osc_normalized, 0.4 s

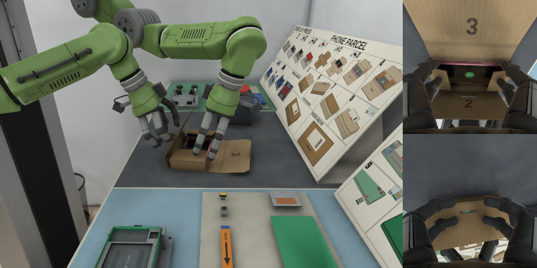R 353 9 867, 42 17 -89, -7 98 16, 43, tips 18 -29 130, 18 30 131, -18 29 131, -18 -29 131. L 452 9 859, -31 0 -95, 0 -100 0, 108, tips 19 62 147, 18 -62 146, -18 -62 146, -18 62 146. Base. Camera 549 -586 1160, -17 89 -42, 98 18 -2

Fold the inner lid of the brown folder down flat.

[0.089, -0.002, -0.009, -0.032, -0.003, -0.013, 0.32, 0.000, 0.000, 0.000, 0.000, 0.000, 0.000, 0.000, 0.000, 0.000, 0.000, 0.000, 0.000, 0.002, 0.001, -0.023, 0.003, 0.138, -0.001, -0.71, 0.000, 0.000, 0.000, 0.000, 0.000, 0.000, 0.000, 0.000, 0.000, 0.000, 0.005, 0.008, 0.000, 0.000, 0.000]
